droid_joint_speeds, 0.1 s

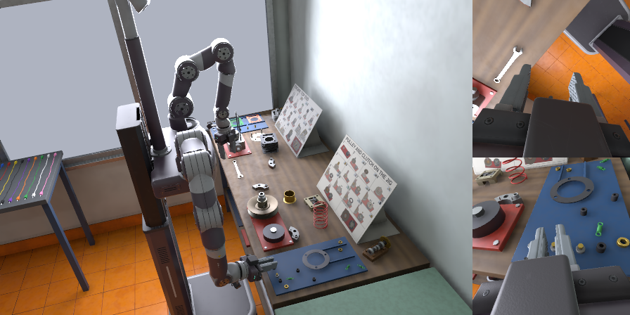R joints 89 88 49 50 -102 -71 -6, 269 -382 43, 92 25 -30, 26 -97 -1, 15. L joints 0 21 39 135 -1 -16 -60, 235 188 220, 1 0 -100, -87 -50 -1, 57. Torso joints 873. Base. Camera 31 -1407 1188, 13 84 -53, 97 -22 -11

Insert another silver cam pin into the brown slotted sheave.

[-0.03, 0.07, -0.04, -0.05, 0.02, -0.01, 0.02, 0.84, 0.00, 0.00, 0.00, 0.00, 0.00, 0.00, 0.00, 0.39, 0.000, 0.000, 0.000, 0.00]
